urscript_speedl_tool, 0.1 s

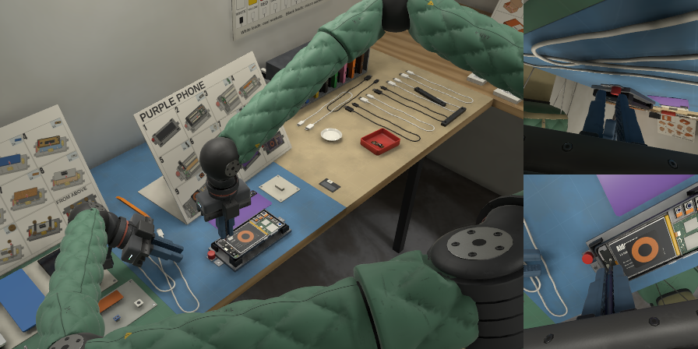R -84 917 912, 0 100 0, 87 0 49, 9. L -196 957 880, 84 53 6, -7 0 100, 14. Base. Camera 994, 0 64 77, 100 0 0

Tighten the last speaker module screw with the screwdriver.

speedl(in_tool([0.000, -0.006, 0.000, -0.02, 0.01, 2.00]), a=5) # right
rq_move(254) # right
speedl(in_tool([0.000, 0.000, 0.000, 0.00, 0.00, 0.00]), a=5) # left
rq_move(222) # left
set_base([0.000, 0.000, 0.00])
